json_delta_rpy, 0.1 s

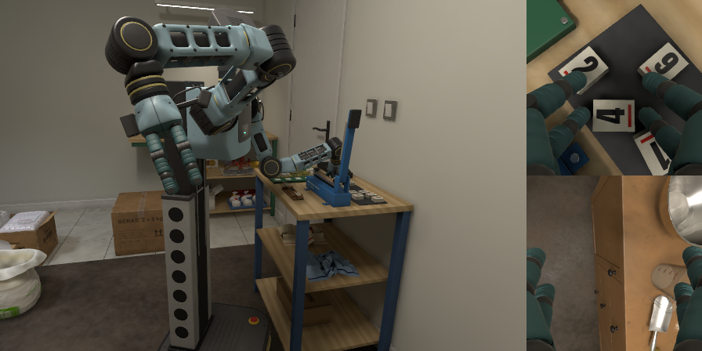R 165 -655 320, 40 -13 -91, 38 -88 30, 112, tips 19 -66 131, 19 66 131, -19 66 131, -19 -66 131. L 483 446 34, 14 55 -82, 97 -24 0, 46, tips 19 31 131, 19 -31 131, -19 -31 131, -19 31 131. Base. Camera 369 -1118 468, -16 95 -27, 99 17 2

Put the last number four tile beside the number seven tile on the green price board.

{"left": {"grip": 0.40, "thumb": {"thumb_x": 0.0, "thumb_y": -1.9, "thumb_z": 0.0}, "index": {"index_x": 0.0, "index_y": 3.0, "index_z": 0.0}, "middle": {"middle_x": 0.0, "middle_y": 2.5, "middle_z": 0.0}, "ring": {"ring_x": 0.0, "ring_y": -2.5, "ring_z": 0.0}}}
